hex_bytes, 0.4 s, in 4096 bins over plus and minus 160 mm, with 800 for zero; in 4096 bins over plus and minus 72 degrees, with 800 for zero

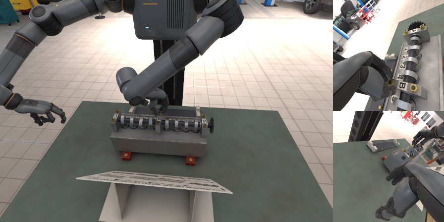R -504 520 487, 0 100 -1, 97 0 25, 72, tips 17 2 124, 28 91 125, 6 91 125, -13 40 67. L -40 506 527, 1 100 0, -80 0 -60, 19, tips 17 -29 124, 25 -64 124, 6 -65 125, -13 -40 67. Base. Camera 704, -1 69 72, 100 2 0

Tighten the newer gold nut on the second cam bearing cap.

8008008008008008004078008008008008008008008008008008008008087E37FD7FF7FD2BBCD2800800800800800800800800800800800800800800800
